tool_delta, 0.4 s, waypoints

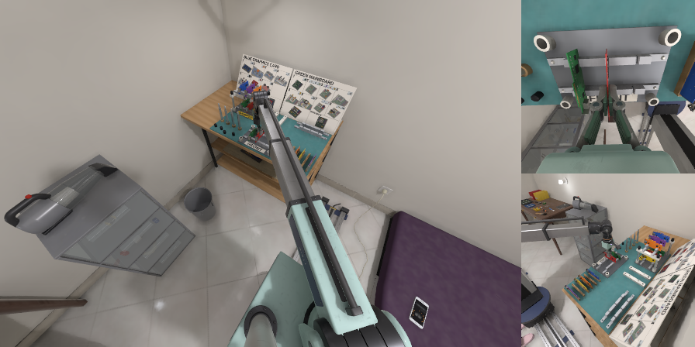R -2 736 819, 0 100 0, 83 0 -55, 0. Base. Camera 826, 0 82 57, 100 0 0

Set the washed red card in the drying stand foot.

R500500513500500500499
